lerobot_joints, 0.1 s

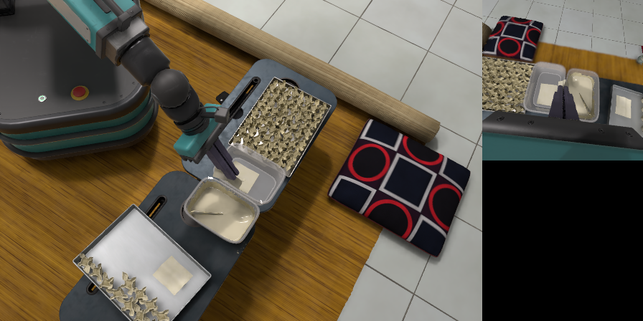R joints -37 67 10 10 -35 164, 542 397 336, 37 39 -84, 73 -69 0, 2. Torso joints 246. Camera 904 293 1197, -41 14 -90, 22 98 5
{"j1.pos": -36.6, "j2.pos": 67.0, "j3.pos": 10.4, "j4.pos": 9.6, "j5.pos": -35.0, "j6.pos": 163.6, "grip.pos": 2, "t1.pos": 245.5}

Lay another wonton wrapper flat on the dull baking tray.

{"j1.pos": -31.0, "j2.pos": 67.1, "j3.pos": 11.1, "j4.pos": 11.6, "j5.pos": -35.9, "j6.pos": 159.4, "grip.pos": 2, "t1.pos": 245.5}
